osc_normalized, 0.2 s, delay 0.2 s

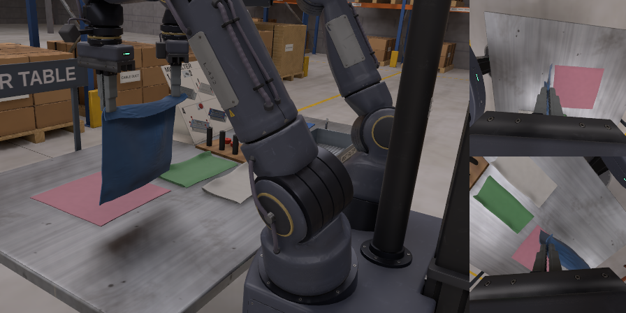R 519 -63 284, 0 0 -100, -72 69 0, 4. L 518 145 283, -1 -1 -100, 100 1 -1, 4. Base. Camera -159 743 491, 50 -80 -33, -84 -54 5

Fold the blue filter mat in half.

[-0.002, 0.002, 0.002, 0.000, 0.000, 0.000, 0.93, 0.000, 0.000, 0.000, 0.000, 0.000, 0.000, 1.00, 0.000, 0.000, 0.000]
